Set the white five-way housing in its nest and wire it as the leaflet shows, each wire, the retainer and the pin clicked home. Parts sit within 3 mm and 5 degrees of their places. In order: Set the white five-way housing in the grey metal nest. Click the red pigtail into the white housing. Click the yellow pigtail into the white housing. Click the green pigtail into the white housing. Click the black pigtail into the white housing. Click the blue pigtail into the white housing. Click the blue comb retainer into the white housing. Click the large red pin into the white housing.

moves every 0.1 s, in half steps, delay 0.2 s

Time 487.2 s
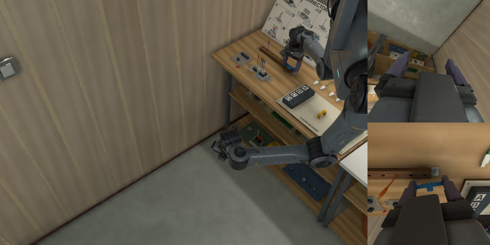C550 R627862644499600498567500426069e643786559 L528840490494595529416479550094e609783453

R490530464498514499500e512496480
R495528482500508500500e508498494
R498522493499504502500
R501514498
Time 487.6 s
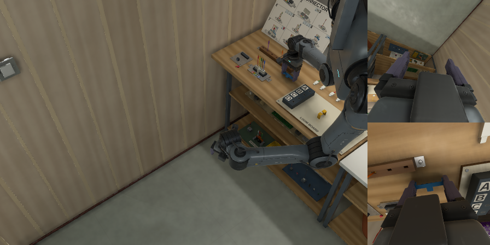C550 R625868635498600498558500419069e644785553 L528840490494595529416479550094e609783453

R500504500500500500500
hold
hold
R500500500500500500513
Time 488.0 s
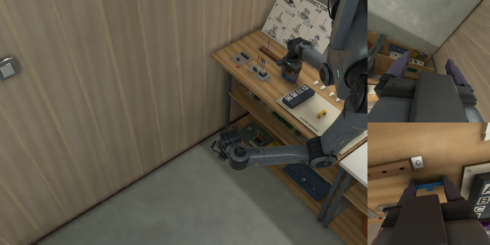C550 R625870635497600498558500418069e644785553 L528840490494595529416479550094e609783453

hold
hold
hold
R500498500501500498500
R501492502508500488500
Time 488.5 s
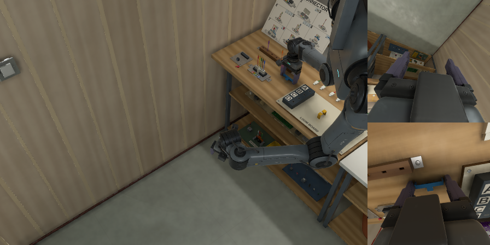C550 R625870635497600498558500418082e644785553 L528840490494595529416479550094e609783453

R501486504517500478500
R499488502521500471500
R498492499524500467500
R497492497524500465500
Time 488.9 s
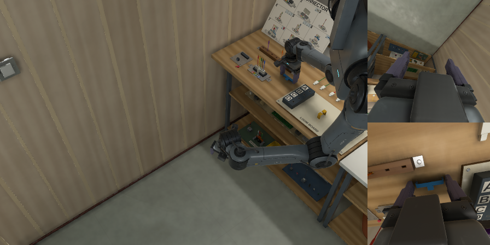C550 R625868636506600504558500418082e653784554 L528840490494595529416479550094e609783453

R496494493524498465500
R494496492525498463500
R494496492526500460500e483472639
R493492494530500454500
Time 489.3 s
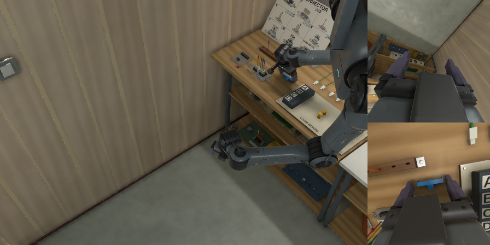C550 R624866635535590525558500418082e672777581 L528840490494595529416479550094e609783453

R493490496529500458500
R490492493521500469500
R491494493512500479500
hold
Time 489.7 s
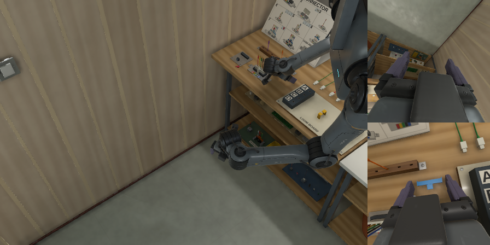C550 R623865634558570541558500418082e662774600 L528840490494595529416479550094e609783453

hold
hold
hold
hold
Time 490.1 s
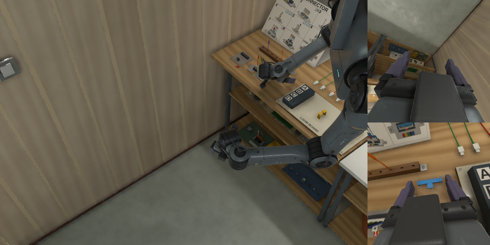C550 R623864634565561545558500418082e656774602 L528840490494595529416479550094e609783453

R507508504
R516514509500502500500
R518516509
R514514508500502500460
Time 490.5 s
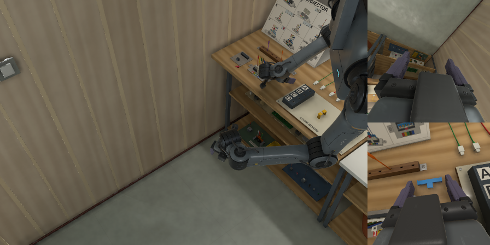C550 R624865634565562545557499418082e656775601 L528840490494595529416479550094e609783453

R507508506500502500460
R501502502500500500460
hold
hold
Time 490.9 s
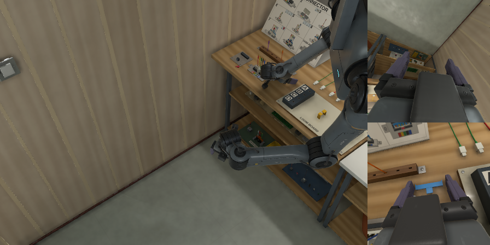C550 R626867636566561544556499417082e656775600 L528840490494595529416479550094e609783453

R500498500500500500460
R500500500500500500490
R499500502500500500490
R500496500500500500490
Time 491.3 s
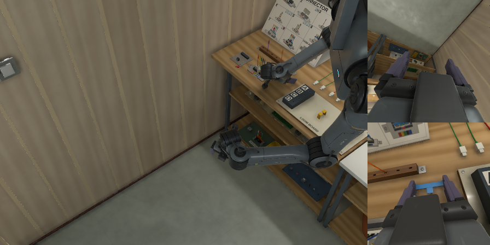C550 R626867636565561544556499417069e656775600 L528840490494595529416479550094e609783453

R498480501
R495466505499500504500
R484470512489500516500
R472480519479500529500
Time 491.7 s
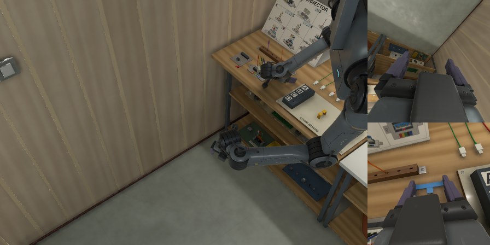C550 R626865636565562544556499417069e657774601 L528840489494595529416479550094e609783453

R465490521473500538500
R462498524469500543500
R464500525470500546500
R464500523470500546500
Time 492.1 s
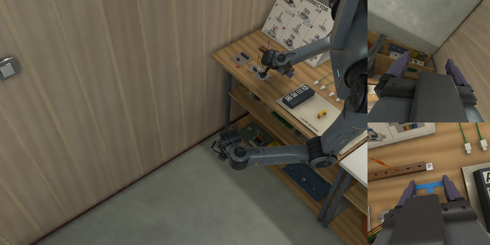C550 R619860640548582531556498417069e666777589 L528840490494595529416479550094e609783453

R467500522470500546500
R468500518471500544500
R468500516471500542500
R468498518471500544500
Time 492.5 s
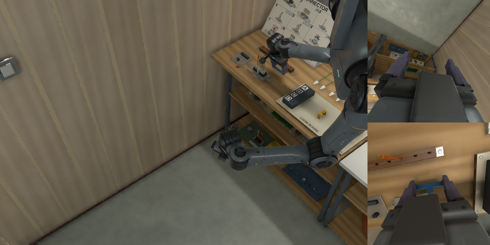C550 R612860645519597512557499418069e656784570 L528840489494595529416479550094e609783453

R465494519468500547500
R463492521465502550500
R458490523465502550500
R457494519468500545500
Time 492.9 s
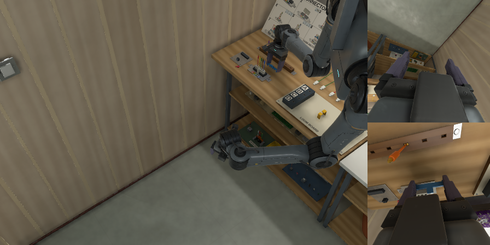C550 R604860649485598488558499418069e626784568 L528840489494595529416479550094e609783453

R459500511476500535500
R465506500486500521500
R472512490493500509500
R484512489
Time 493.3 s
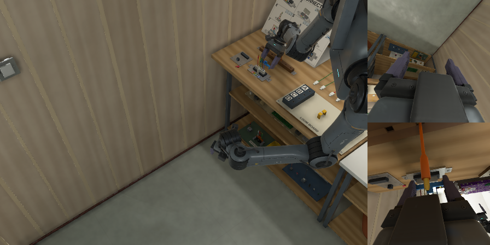C550 R595859652453582466558500418069e614777588 L528840490494595530416479550094e609783453

R495506496
hold
hold
hold
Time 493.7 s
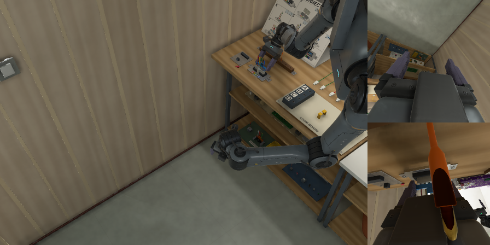C550 R590861651450579464558499419069e613776590 L528840489494595529416479550094e609783453

R499500498
R497502497499500502500
R497506497
R498508499
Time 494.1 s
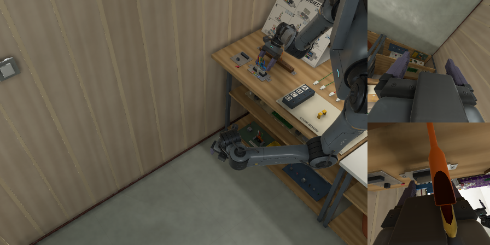C550 R590861651450579464558500418069e613776590 L528840490494595529416479550094e609783453

R500508500
R500508500
R500506500
R500506500
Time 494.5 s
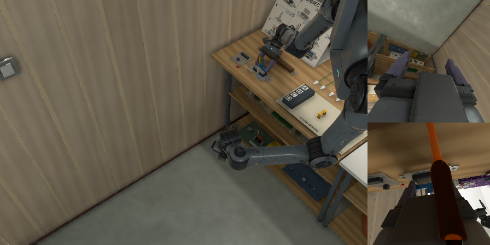C550 R590863650450578464558500418069e614776591 L528840490494595529416479550094e609783453

hold
hold
hold
hold
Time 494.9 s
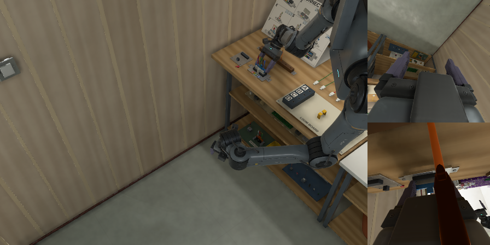C550 R590863650449578464558500418069e614776591 L528840490494595529416479550094e609783453

R501504498
R501510496
R502512494499500498500
R504516493
R504516493
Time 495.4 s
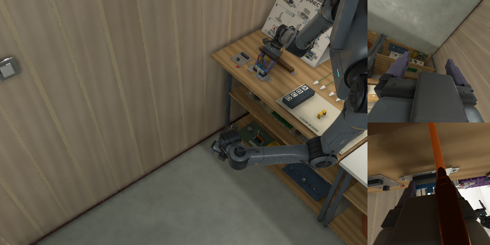C550 R590864650449578463558499419069e614776592 L528840490494595529416479550094e609783453

R505518491
hold
hold
R502512494
R501506496
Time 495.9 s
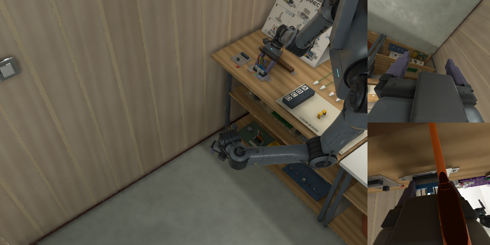C550 R590864650449577463558500419069e615776592 L528840490494595530416479550094e609783453

R501500498502500499500
R500496500
hold
R500496500
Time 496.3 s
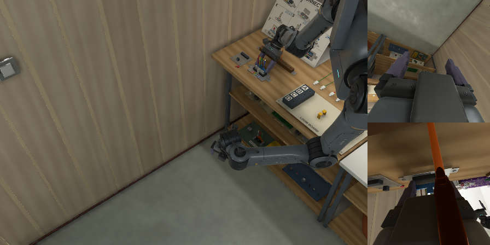C550 R590864650449578464558500419069e614776592 L528840490494595529416479550094e609783453

R500498500
hold
hold
R500502500
R500506500500500500511
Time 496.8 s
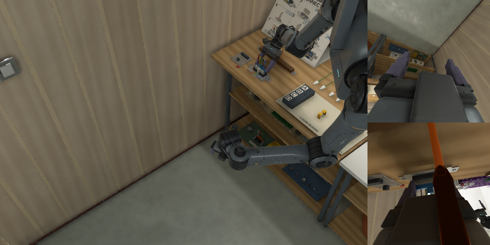C550 R590863650450578464558500419069e614776591 L528840490494595529416479550094e609783453

hold
hold
hold
hold
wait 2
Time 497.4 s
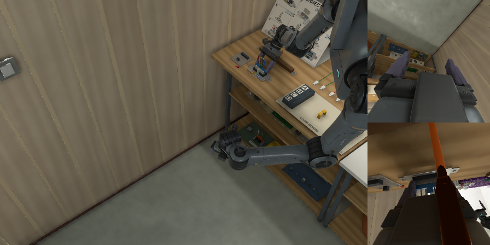C550 R590864650450578464558500419069e614776592 L528840490494595529416479550094e609783453

hold
R500496500
R505474504
R512450510
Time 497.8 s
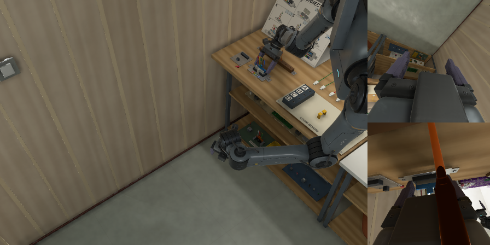C550 R590864650450578464558500419080e614776591 L528840490494595529416479550094e609783453

R515428515
R515416515500502500500
R498422514501508496500
R475436514500516494500
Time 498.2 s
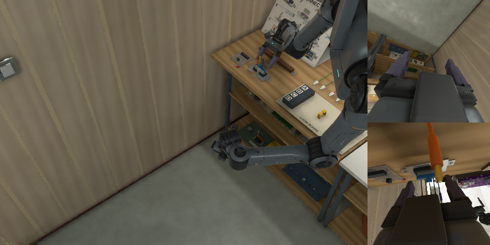C550 R592854652450579464558500419080e611776589 L528840490494595529416479550094e609783453

R452456514500524492500
R437474517502530492480
R431490518502534492500
R431500518502534492460
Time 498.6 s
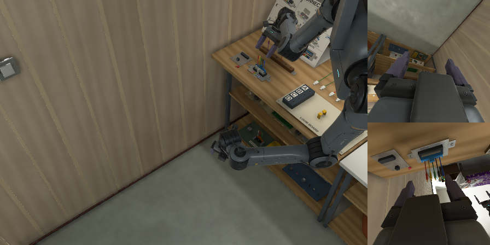C550 R588839656449581471548498412080e604775584 L528840490494595529416479550094e609783453

R437514517502534492462
R443530517502536492460
R452548515502536494472
R459562511503536497500
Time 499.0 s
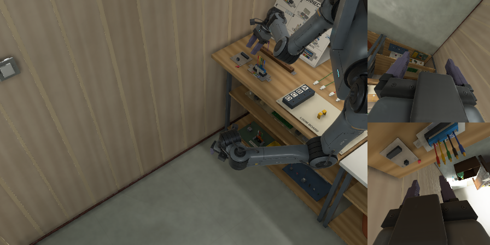C550 R573839659449585486523498403046e600774579 L528840490494595529416479550094e609783453

R466574511503536497500
R466580511502532499500
R468566510502520499500
R474550505
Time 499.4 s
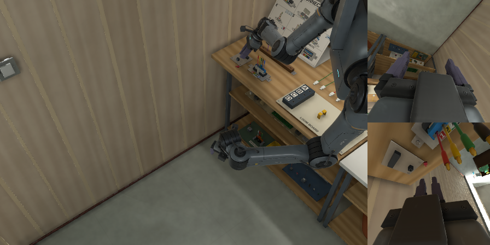C550 R563853662450587501495498400018e597772578 L528840490494595529416479550094e609783453

R487528502
R496508501502500501500
hold
hold
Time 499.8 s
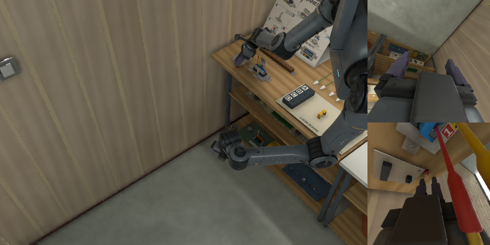C550 R557864664451587506487499401018e596771583 L528840490494595529416479550094e609783453

R496510501
R489520501
R489522501
R492518500500498500483
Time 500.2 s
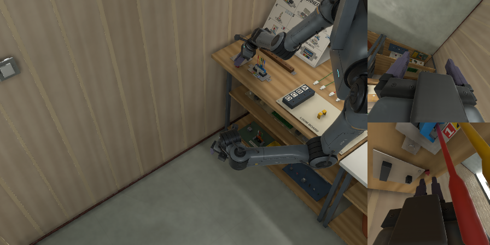C550 R557865664451587507487500401018e596771583 L528840490494595529416479550094e609783453

R496510501
hold
hold
hold
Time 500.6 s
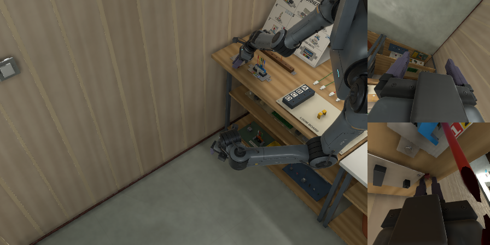C550 R555869664451587506487500401018e598770587 L528840490494595529416479550094e609783453

hold
R501498498
R501492498500504500500
R503486497499510498500
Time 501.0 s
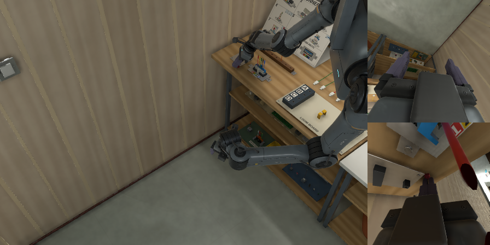C550 R555869664451587506487500401003e598770587 L528840490494595529416479550094e609783453

R507486491497528495500
R509490490498546493500
R510496488498562493500
R512498489500572494500
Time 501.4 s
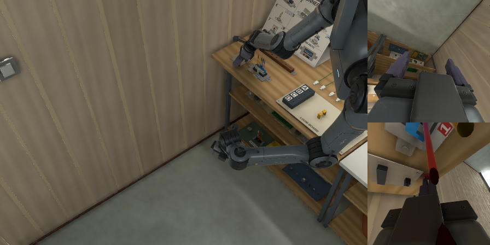C550 R556866663453588511477499403003e595770582 L528840490494595529416479550094e609783453

R513500489501576496500
R515502490504574501500
R513504489506566502500
R511508491505554504500
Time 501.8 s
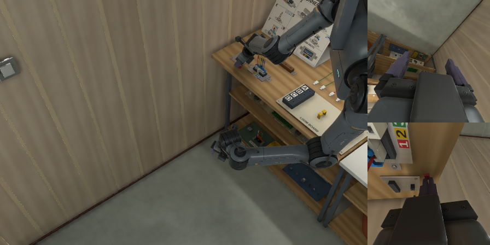C550 R559865660469589534426500433003e583763568 L528840490494595529416479550094e609783453

R507512496505532504500
R503516497504514501500
R502512499
hold
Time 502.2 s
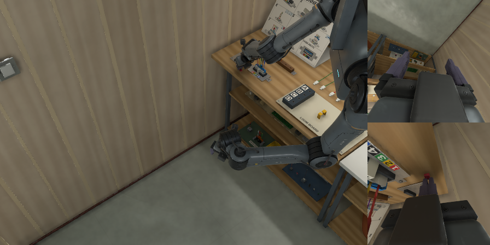C550 R561867659480587545408500460003e580760566 L528840490494595529416479550094e609783453

hold
R500500500500500500514
hold
hold
hold
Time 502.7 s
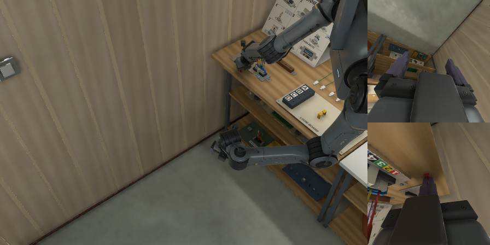C550 R561869658481587546407500462003e580761567 L528840490494595529416479550094e609783453

hold
hold
R502498501
R506484502
R509468507
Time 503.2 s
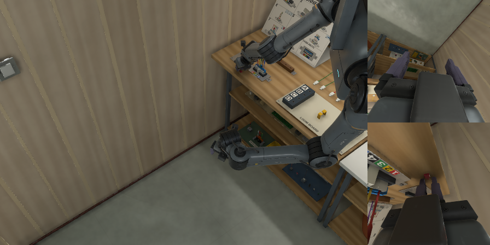C550 R561869658481587546407500462017e580761566 L528840490494595529416479550094e609783453

R514458525499500502500
R520450545499498504500
R524444561497498503500
R526440568497498503500
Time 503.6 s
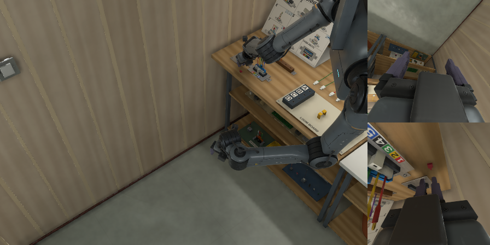C550 R564861662480587546408499462017e578759565 L528840489494595529416479550094e609783453

R526440568499496504500
R526444563499498504500
R521454552
R514468537499498502500
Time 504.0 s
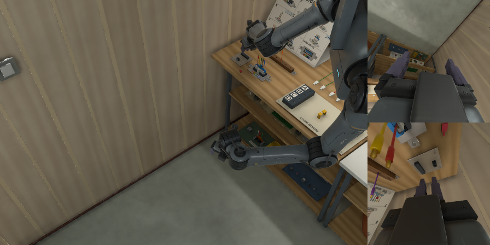C550 R570847678477587544409496460017e577757576 L528840490494595529416479550094e609783453

R506484516
R503496503
hold
hold
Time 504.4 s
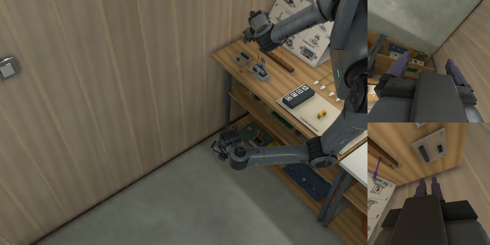C550 R572842683475587544409495459017e578756580 L528840490494595529416479550094e609783453

hold
B504505500
B511513500
B519522500
B526530500
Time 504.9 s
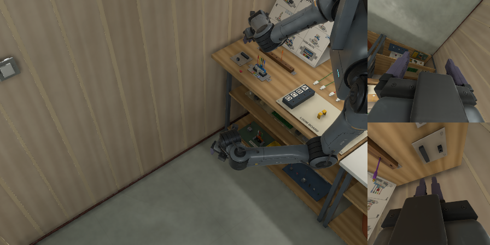C550 R571842683476587544409495459017e576756578 L528840489494595530416479550094e607783451

B532537500
B536542500
B539546500
B541548500
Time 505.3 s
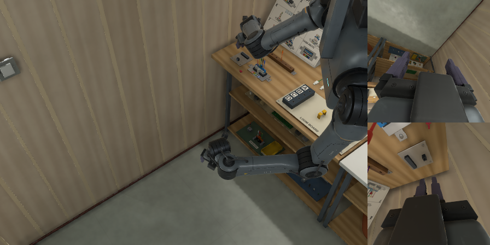C550 R559842672475587544409495459017e565756568 L516840478494595529416479550094e596783441

B540547500
B539545500
B536542500
B531537501
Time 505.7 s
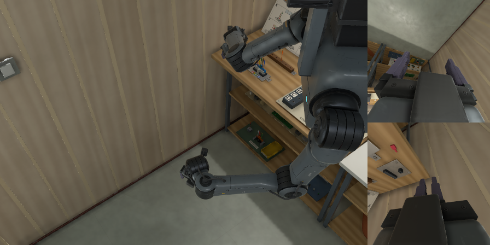C550 R536842650475587544409495459017e539756545 L492840457494595529416479550094e571783418

B526530501
B519522500
B512514499
hold
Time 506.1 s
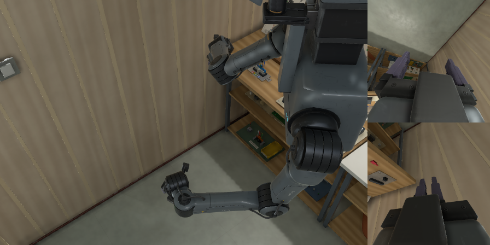C550 R520842636475587544409495459017e526756532 L477840442494595529416479550094e557783406

hold
hold
hold
hold
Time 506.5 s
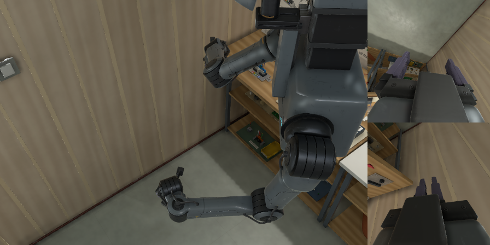C550 R519842635475587544409495459017e524756531 L475840441494595529416479550094e556783405

hold
hold
R519508505507480490500
R539514509516460480500
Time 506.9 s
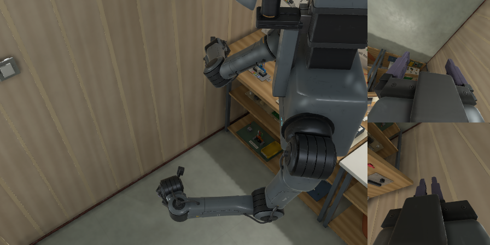C550 R519842635475587544409495459017e525756531 L475840441494595529416479550094e556783405

R551518510523446471500
R549520512524436465500
R545518511527430462500
R543516510527430462500
